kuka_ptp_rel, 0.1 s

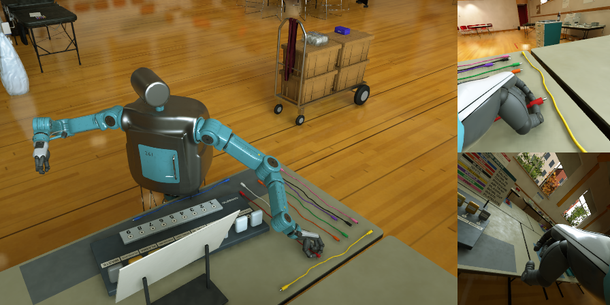R joints 13 70 22 124 83 -64 4, 473 -350 291, 33 16 -93, 84 39 37, 15, tips 17 26 106, 17 68 108, 6 43 74. L joints -5 60 9 73 14 -76 149, 305 780 -3, 38 45 -81, 80 -60 4, 2, tips 18 -34 106, 19 -57 107, 6 -45 63. Torso joints 278. Base. Camera 1539 774 1244, -81 -25 -53, -30 96 0

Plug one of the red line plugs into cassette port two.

L: GRIP(0.5)
